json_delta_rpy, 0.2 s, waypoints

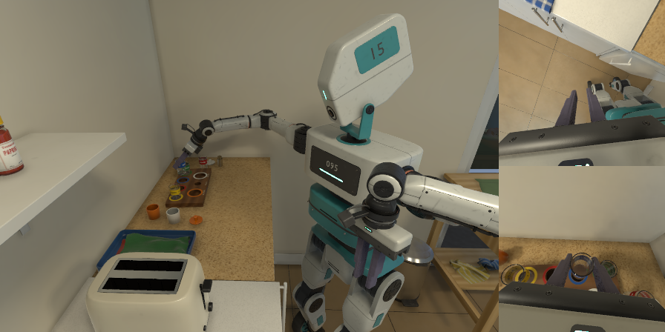R 448 -731 118, 51 -42 -75, -64 -77 -1, 49. L 289 269 198, 0 0 -100, -1 -100 0, 24. Base. Camera 740 542 729, -43 -78 -45, -87 49 -3

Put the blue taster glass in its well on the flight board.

{"right": {"position": {"x": 0.4, "y": 2.3, "z": -31.0}, "rotation": {"roll": 0.1, "pitch": 0.0, "yaw": 0.1}, "grip": 0.36}, "left": {"position": {"x": -0.1, "y": 0.0, "z": 0.0}}}
